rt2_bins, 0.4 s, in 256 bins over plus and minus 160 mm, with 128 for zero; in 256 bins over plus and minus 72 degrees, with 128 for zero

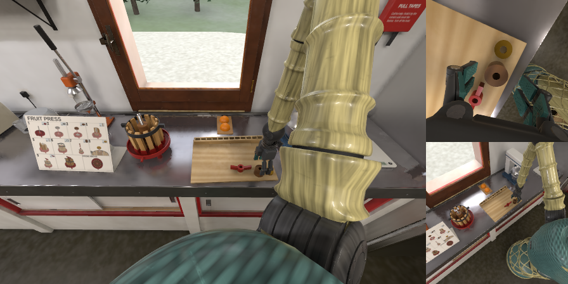R 338 -567 83, -1 0 -100, -84 54 0, 84. Base. Head -40 45. Camera 112 -53 752, 54 -45 -71, -64 -77 0

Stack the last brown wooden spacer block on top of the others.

0 129 129 108 128 128 128 91 128 128 128 128 128
